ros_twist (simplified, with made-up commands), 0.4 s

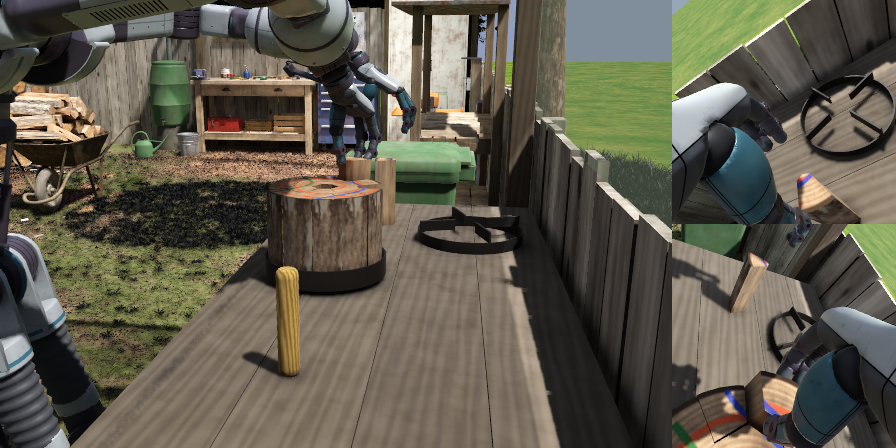R 633 224 1095, -2 -4 -100, 68 73 -4, 46, tips 22 25 153, 30 89 154, 5 92 154. L 737 559 1120, 0 0 -100, -99 14 0, 88, tips 21 -4 153, 30 -112 155, 6 -112 154. Base. Camera 563 -1286 1344, 2 97 -26, 100 -2 -1

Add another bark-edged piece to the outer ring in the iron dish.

right_twist: {linear: {x: -0.007, y: -0.008, z: -0.036}, angular: {x: 0.00, y: -0.01, z: 0.00}}
right_gripper: {position: 0.031}
right_thumb: {thumb_x: 0.000, thumb_y: 0.000, thumb_z: 0.000}
right_index: {index_x: 0.000, index_y: 0.000, index_z: 0.000}
right_middle: {middle_x: 0.000, middle_y: 0.000, middle_z: 0.000}
left_twist: {linear: {x: 0.000, y: 0.000, z: 0.000}, angular: {x: 0.00, y: 0.00, z: 0.00}}
left_gripper: {position: 0.087}
left_thumb: {thumb_x: 0.000, thumb_y: 0.000, thumb_z: 0.000}
left_index: {index_x: 0.000, index_y: 0.000, index_z: 0.000}
left_middle: {middle_x: 0.000, middle_y: 0.000, middle_z: 0.000}
cmd_vel: {linear: {x: 0.000, y: 0.000}, angular: {z: 0.000}}
